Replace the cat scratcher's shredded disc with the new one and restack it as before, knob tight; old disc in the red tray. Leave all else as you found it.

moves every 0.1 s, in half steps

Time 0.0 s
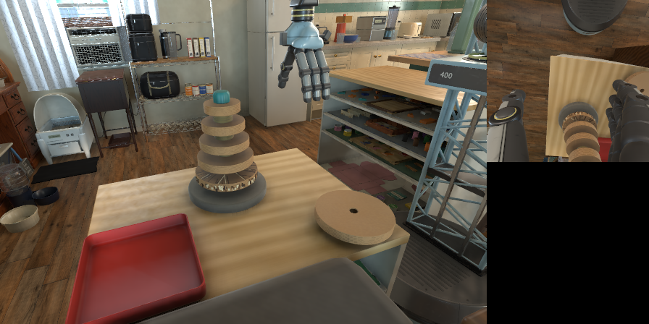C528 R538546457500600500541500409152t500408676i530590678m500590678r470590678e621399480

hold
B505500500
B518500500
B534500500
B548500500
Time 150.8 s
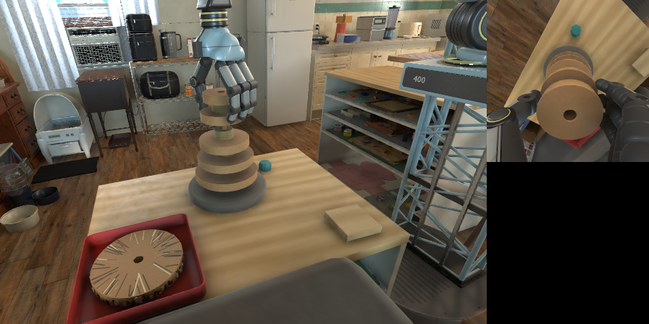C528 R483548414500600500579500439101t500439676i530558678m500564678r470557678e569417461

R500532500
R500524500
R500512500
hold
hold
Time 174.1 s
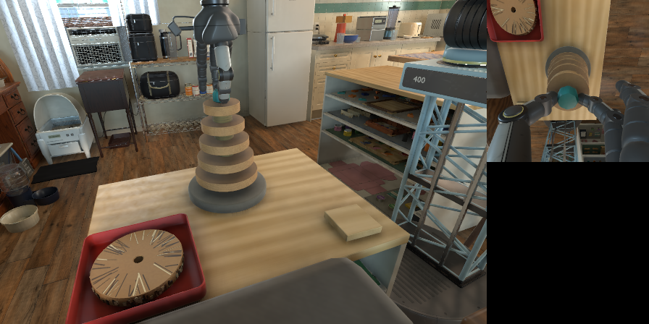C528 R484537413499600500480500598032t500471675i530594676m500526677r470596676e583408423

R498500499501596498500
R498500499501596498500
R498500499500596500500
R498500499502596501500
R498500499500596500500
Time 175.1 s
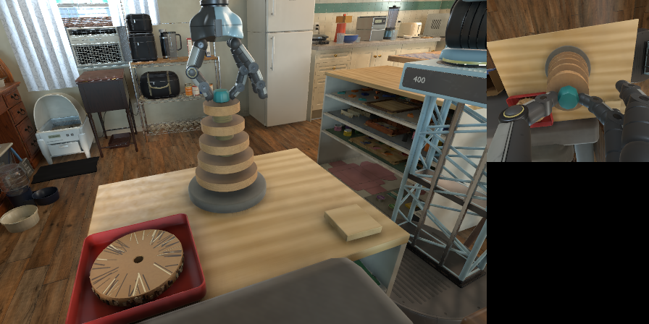C528 R484537413500600500600500509032t500472675i530594676m500527678r470596676e586414404

R498500499500540500500
hold
hold
Rt500519493m500469487r500499500
R500498500t500507498m500489497e502502492
Rt500499500m500500501r500501500e502506486
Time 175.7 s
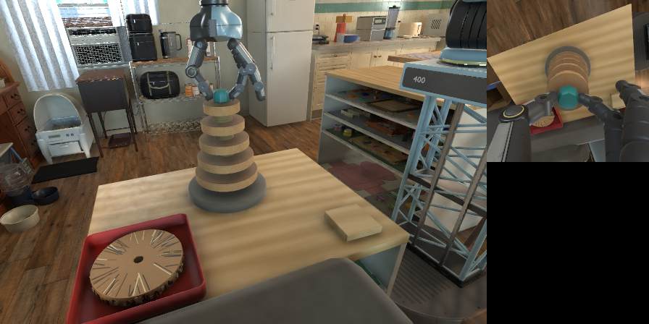C528 R484537413500600500600500499032t500472675i530594676m500527678r470595676e586415401

R499500498502492501500m500501500r500501500
R500500500500462500500t500499500
R500502500500428500500
R499500502500410500500t500497500m500501500
R500500500500406500500t500492500i500510495m500506499r500509495
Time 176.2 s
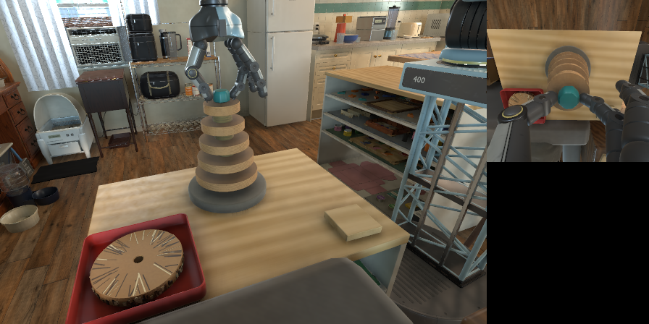C528 R484537413500600500592500539038t500469675i530594676m500531678r470596676e586414404

R501500498500406500500t500490500i500517491m500509499r500517490
R502500501500404500500t500493500i500517491r500517490
R500498500498404499500i500516489m500503500r500516489
R500500500498406499500i500514490r500512491
R499500502500406500500i500511491r500510492
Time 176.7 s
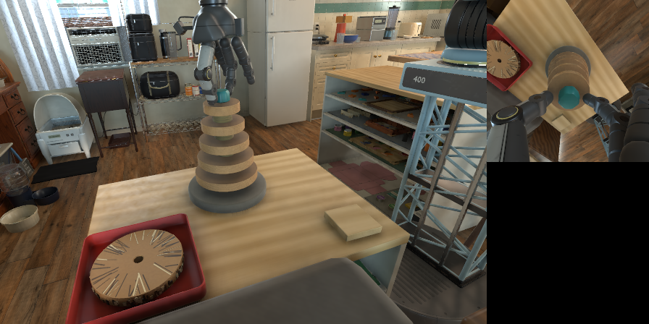C528 R484537413500600500533500594054t500461675i530617663m500538678r470618662e584411414

R502500501499406502500r500507495
R502498501500406500500i500502498
R500500500498406499500i500505496
R498500499498406499500i500505496
R500500500500406500500
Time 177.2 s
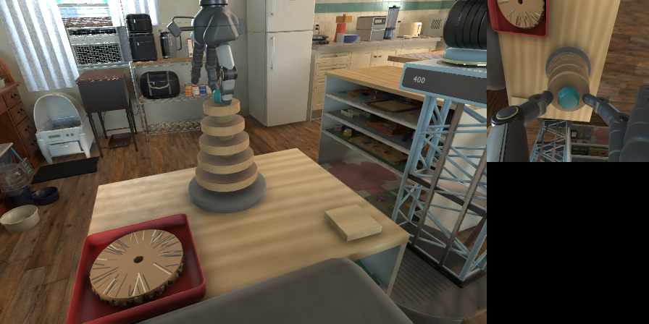C528 R484537413500600500453500588054t500461675i530624658m500538678r470625657e583409423

R502498501500406500500
R502500501500406500500
R499500502498406499500
R500500500498406499500
R500500500500406500500
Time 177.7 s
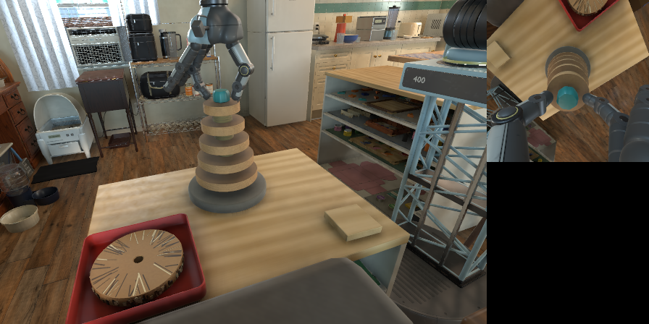C528 R484537413500600500403500524054t500461675i530623658m500538678r470624657e581408431

R500500500500406500500
R502500501500406500500
R500500500500406500500
R500500500500406500500
R500500500500406500500
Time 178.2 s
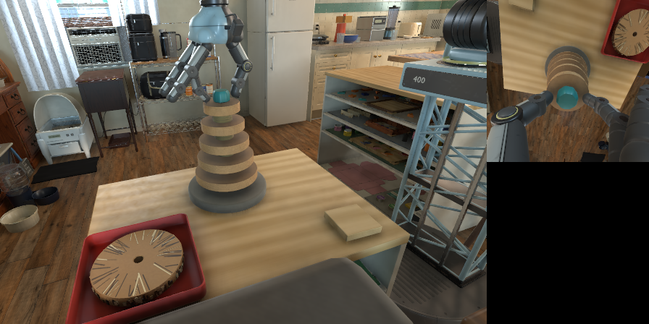C528 R484537413499600501417500445054t500461675i530623658m500538678r470624657e580408439

R499500502498406499500
R499500502499406498500
R500498500500406500500
R501500498500406500500
R502498499500406500500
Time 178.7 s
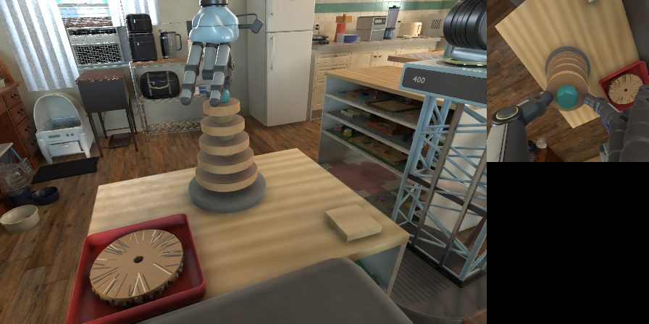C528 R484537413500600500485500401054t500461675i530623658m500538678r470624657e578409448

R499500502500406500500
R499502502500406500500
R500502500500406500500
R500500500500406500500
R500498500500412500500
